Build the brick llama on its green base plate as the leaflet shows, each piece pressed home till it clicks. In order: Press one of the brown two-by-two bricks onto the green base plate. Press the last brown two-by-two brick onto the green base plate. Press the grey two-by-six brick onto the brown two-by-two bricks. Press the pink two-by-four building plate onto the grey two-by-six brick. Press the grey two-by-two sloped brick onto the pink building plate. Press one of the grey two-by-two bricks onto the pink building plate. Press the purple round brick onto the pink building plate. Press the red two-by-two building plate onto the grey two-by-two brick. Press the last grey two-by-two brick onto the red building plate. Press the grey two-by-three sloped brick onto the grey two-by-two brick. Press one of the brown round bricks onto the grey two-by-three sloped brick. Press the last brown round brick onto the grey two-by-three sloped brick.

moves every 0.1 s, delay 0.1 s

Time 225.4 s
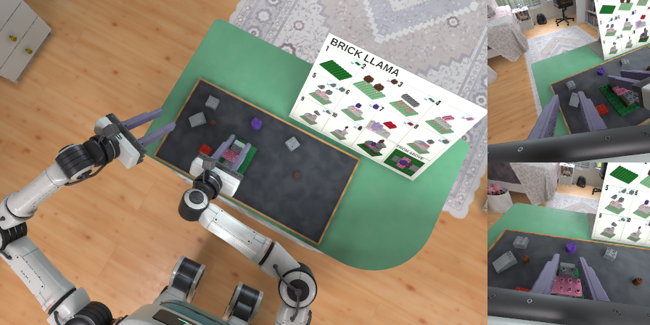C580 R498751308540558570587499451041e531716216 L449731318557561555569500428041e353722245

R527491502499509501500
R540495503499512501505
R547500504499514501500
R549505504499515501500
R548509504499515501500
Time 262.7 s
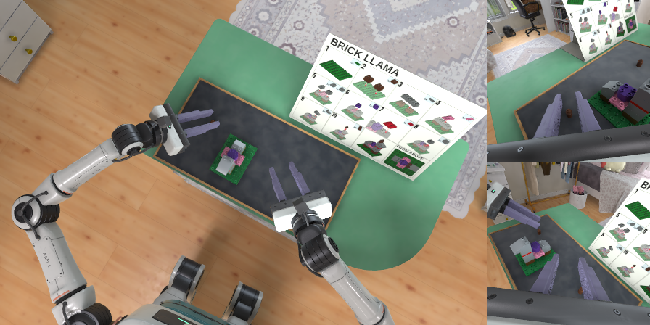C580 R524731286478562576596500528041e582722182 L478753326573558537546499411030e370728257

L500507501
hold
hold
L500508499
L500515499
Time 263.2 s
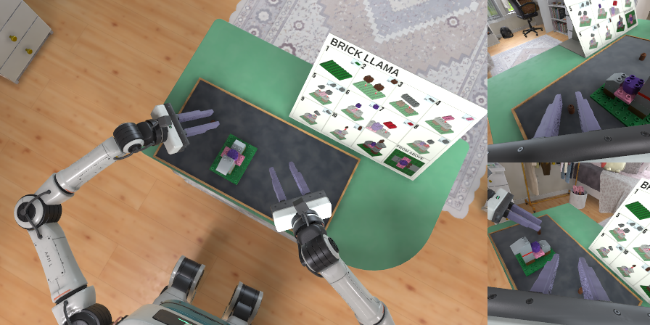C580 R524731286478562576596500528041e582722182 L478757327573557537545500411030e370730257

L500517500
L500513500500500500471
L500509500
L500504500
hold
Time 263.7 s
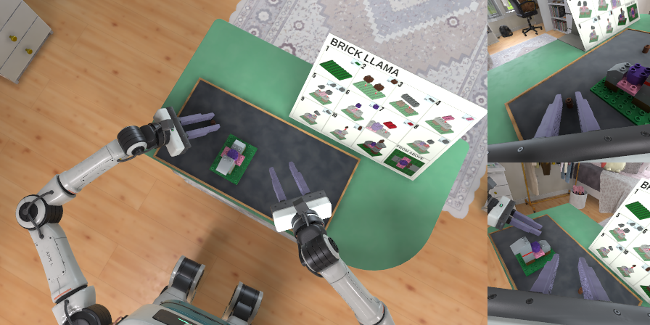C580 R524731286478562576596500528041e582722182 L478764327573557537545500411019e369733257

L500501500
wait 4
L500496500
L500489499
L501477498500501500500
L502468495500502500500
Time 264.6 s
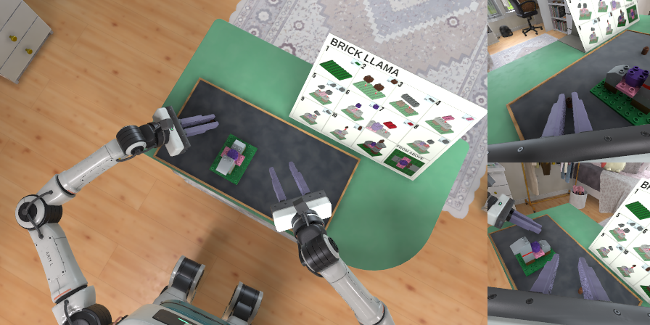C580 R524731286478562576596500528041e582722182 L478761326573558536545500410014e369732257

L505461488500505500500
L508458480500508500500
L510460471500512500500e502485500
L513464464500515500500
L515472459500516500500
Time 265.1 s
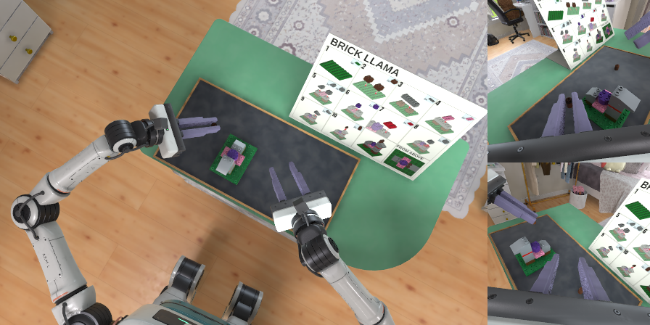C580 R524731286478562576596500528041e582722182 L482739316578558525531500405014e371725257

L515480458500517500500
L513488463500515499500
L510495470499512500500
L507501479499509500500
L505504488500505500500
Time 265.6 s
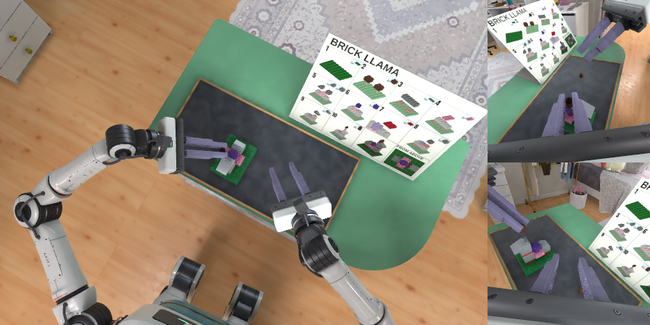C580 R524731286478562576596500528041e582722182 L488731296582558504504500400014e373723258

L502504495500502500500
L500501499
hold
hold
L500504501
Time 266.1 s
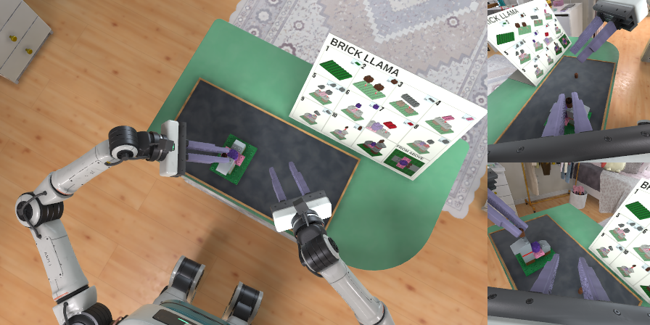C580 R524731286478562576596500528041e582722182 L489733294582558501501500400014e374724259

L500509501
L500509500
L500506500
L500506500
L500506500
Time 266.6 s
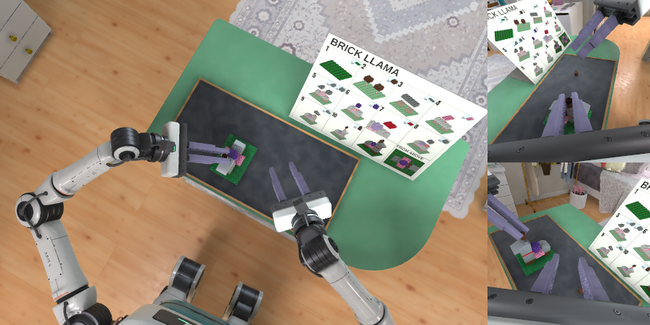C580 R524731286478562576596500528041e582722182 L489736294582557501501500400014e373725259

L500505500
hold
hold
L500502500
L500501500500500501511
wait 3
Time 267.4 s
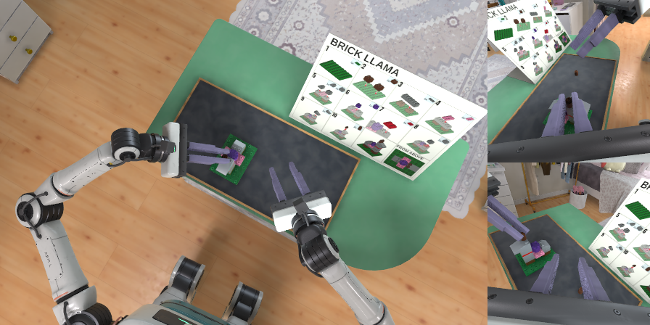C580 R524731286478562576596500528041e582722182 L489737294582558501501500400023e373725258

L500499500
hold
hold
hold
R502498500500498500500 L500495500
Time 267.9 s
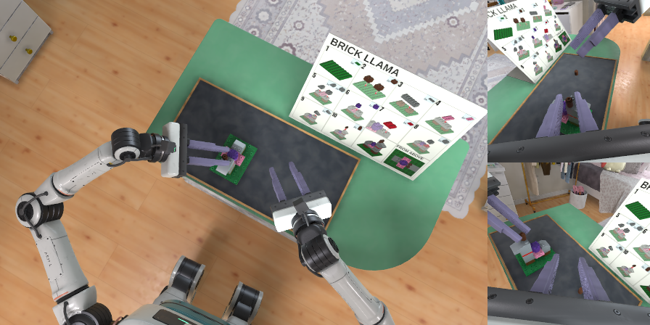C580 R524731286478562576596500528041e582722182 L489737294582558501501500400025e373725259

R504497501500496500500 L498490501
R509501501501493501500 L491484504
R512507501502489501489 L481481508
R515515502502486501500 L469484513
R517523502502484501500 L461491517
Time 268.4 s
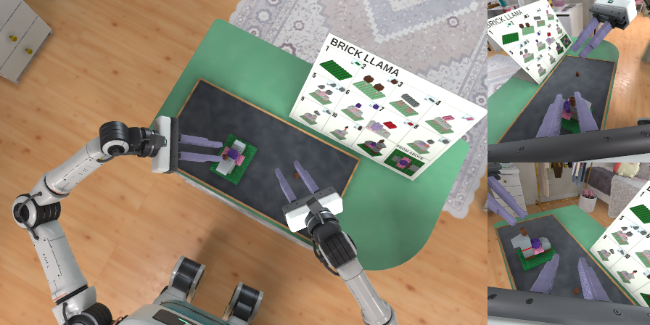C580 R529732286467560573591500541041e584725180 L483729296582558501501500400025e372723258

R518532502502483501500 L462498517
R518538501502483501500 L469503514
R513539501501487501500 L480506509
R508535501501493500500 L489506504
R504525500500497499500 L495504501
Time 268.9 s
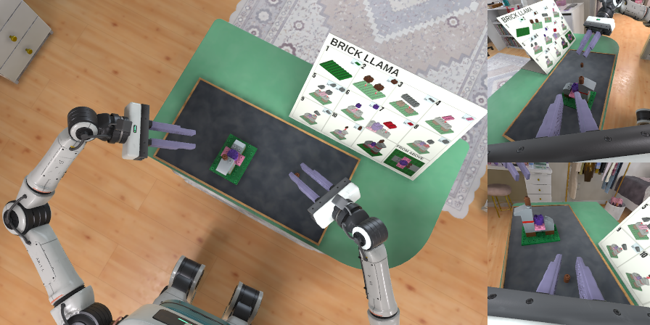C580 R537751287447557562576501565030e586738176 L467730304582558501501500400025e366725254

R502515500500499500500
R500507500
hold
hold
R500508500
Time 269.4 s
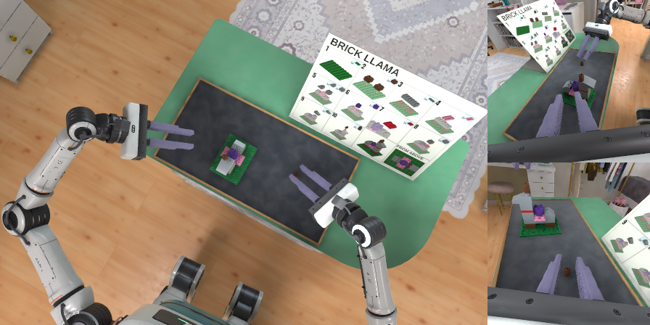C580 R538757287446557562575500566030e585742175 L466730304582558501501500400025e365725254

R500515500
R500516500
R500512500500500499470
R500509500
R500505500
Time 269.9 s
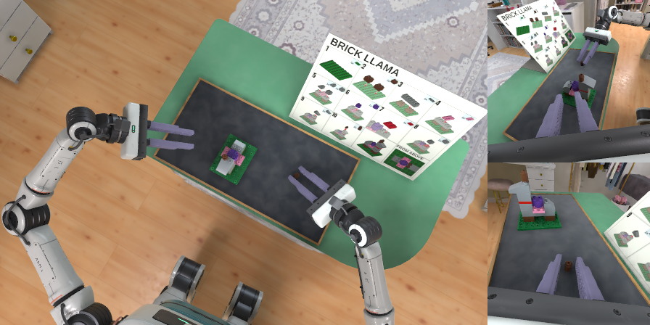C580 R538763287446558561575500566030e585745174 L466730304582558501501500400025e365725254

hold
hold
hold
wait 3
R500495500
R499488500
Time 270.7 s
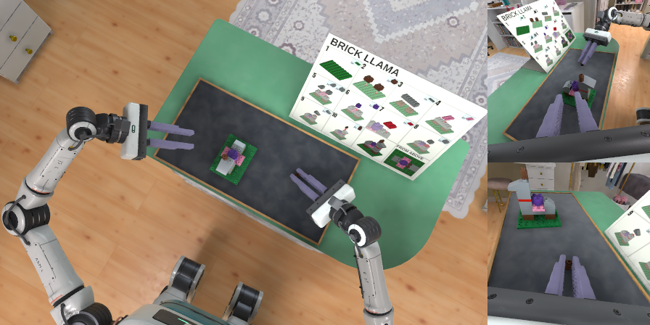C580 R538764287446558561575500566014e585745174 L466730304582558501501500400025e365725254

R497478500
R493469501500498500500
R485460502500497500500
R476457503500495500500e492475519
R468460504500494500500e488476523
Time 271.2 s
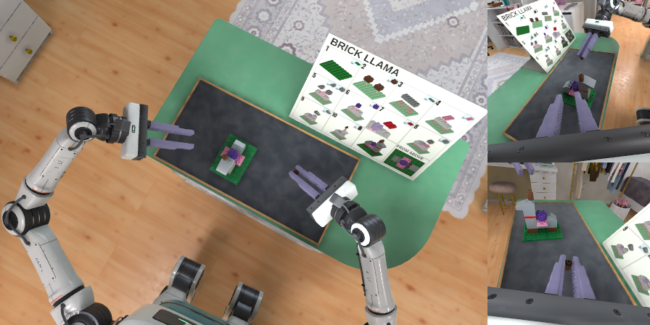C580 R533748288444558560573500569014e583736180 L466730304582558501501500400025e365725254

R461465504500492500500 Le500497500
R456471505500491500500
R452475506500491500500
R450482506500491500500
R450487506501490500500
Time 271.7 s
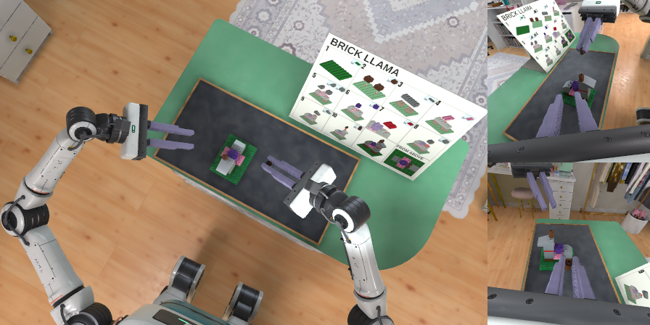C580 R512732290436558550562500578014e574728193 L466730304582558501501500400025e365725254

R456493505501491500500
R463498504500493501500
R476503503500495501500
R487505502
R495504500501499500500
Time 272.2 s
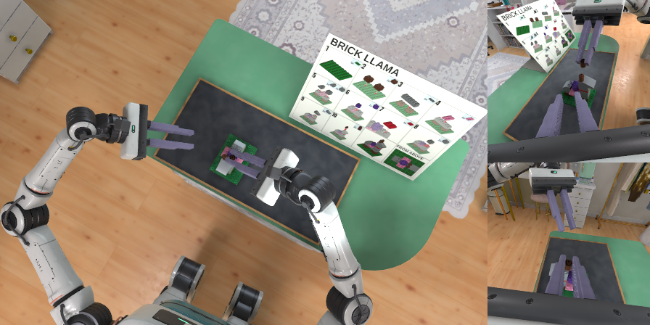C580 R490729293429558540550500587014e562724203 L466730304582558501501500400025e365725254

hold
hold
R500500500499500500500
hold
hold
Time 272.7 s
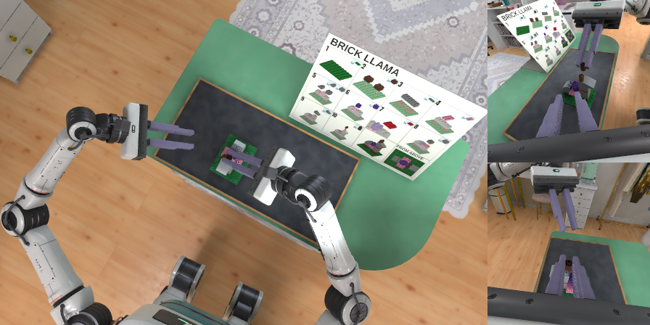C580 R489730293429558540549500587014e561725204 L466730304582558501501500400025e365725254

R501503500
R502507500
R501510500
R500511500
R500509500
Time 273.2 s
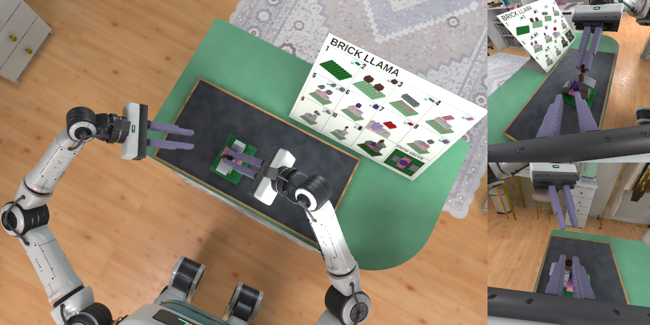C580 R489732293429558540549500587014e562727203 L466730304582558501501500400025e365725254

R500508501
R499506501
R499505500
R500505500
R500506500
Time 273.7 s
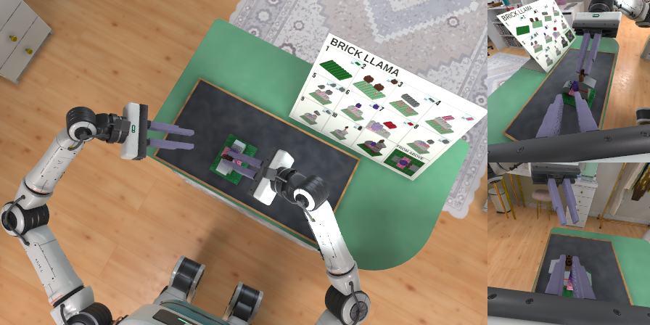C580 R489736293429558540549500587014e563729203 L466730304582558501501500400025e365725254

R500504500499500499500
hold
hold
R500502500500500500500
R500500500500500500511
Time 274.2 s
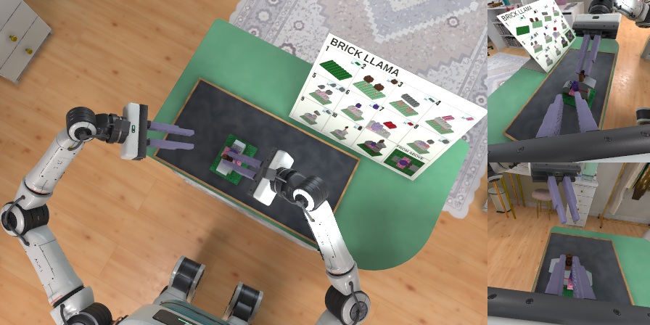C580 R489737293429558540549500587014e563729203 L466730304582558501501500400025e365725254

hold
hold
hold
hold
hold
R500496500
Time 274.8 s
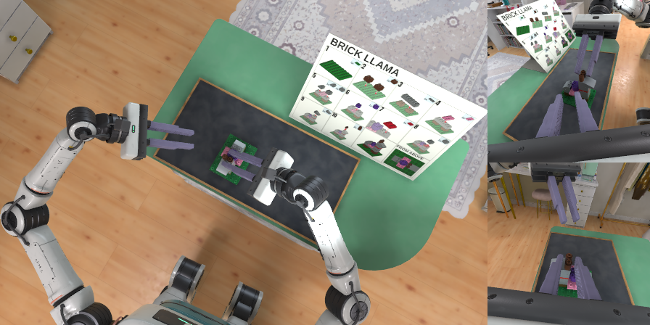C580 R489737293429558540549500587025e563729203 L466730304582558501501500400025e365725254

R501490500
R504482498
R509475495
R518471491
R526470486
